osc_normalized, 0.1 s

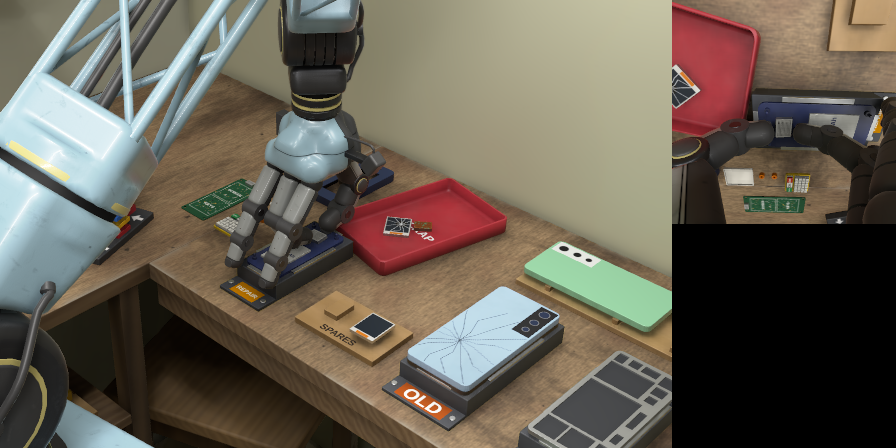R 705 146 35, 0 0 -100, -99 17 0, 18, tips 0 -22 158, 30 108 170, 0 19 160, -30 110 169. Camera -268 -545 806, 70 47 -53, 57 -82 2

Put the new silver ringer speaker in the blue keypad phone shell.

[0.000, 0.000, 0.013, 0.000, 0.000, 0.000, 0.75, 0.000, 0.000, 0.000, 0.000, -0.007, 0.005, 0.000, 0.000, 0.000, 0.000, 0.006, -0.011]
